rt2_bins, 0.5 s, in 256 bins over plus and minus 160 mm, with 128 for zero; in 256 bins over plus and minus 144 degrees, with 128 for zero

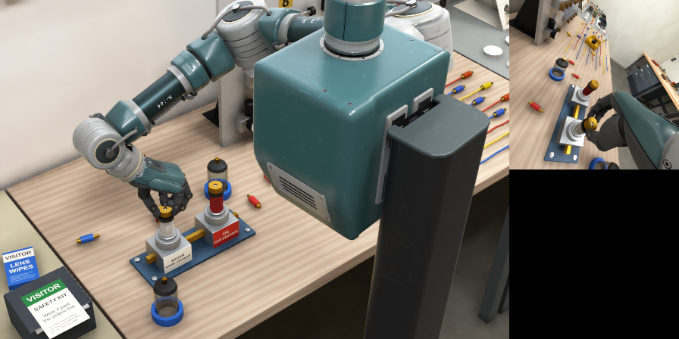R 421 41 140, 0 -1 -100, -39 -92 1, 16, tips 14 32 124, 25 63 125, 7 62 124, -10 40 59, -21 40 54. Base. Camera -480 708 1136, 55 -55 -63, -71 -71 1

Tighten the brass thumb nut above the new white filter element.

0 128 127 127 128 128 72 251 127 121 133 129 132 130 128 131 131 128 129 126 127 129 126 128 128 128
